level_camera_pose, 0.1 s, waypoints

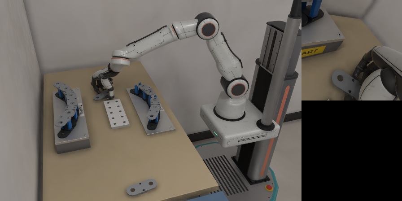R -257 828 1300, -1 100 0, -74 -1 67, 30, tips 23 31 157, 23 102 158, 9 62 106, -14 57 94, -31 55 84. Base. Camera 828, 0 55 83, 100 0 0
R436707575499600500426499567030t500500500i500500500m500500500r500500500l500500500 B500500500

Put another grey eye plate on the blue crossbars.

R436707575499600500426500567022t501505498i501495499m500500501r500500499
